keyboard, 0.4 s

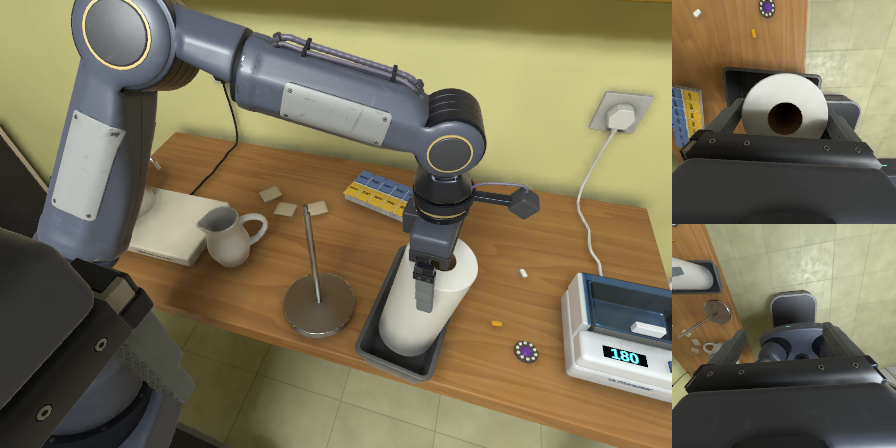R -115 190 19, 0 100 0, -37 0 -93, 110. L 121 453 329, 8 100 -4, -43 0 -90, 110. Camera 675, -3 73 68, 100 5 0

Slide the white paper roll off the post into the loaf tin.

L> d1 r14 s1
